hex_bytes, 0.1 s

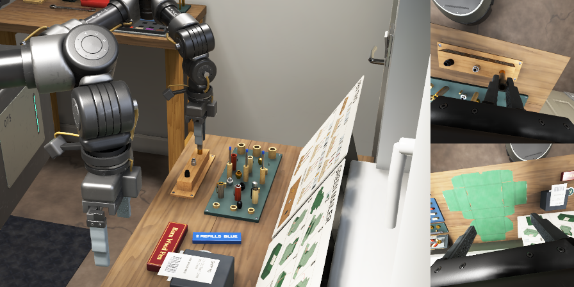R -150 639 836, 0 100 0, 14 0 99, 110. L -37 936 1650, 0 100 0, 26 0 96, 15. Base. Camera 1022, 0 50 87, 100 -1 0

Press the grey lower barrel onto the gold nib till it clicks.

8008008008008008000007FF800804800800800FFF800800800
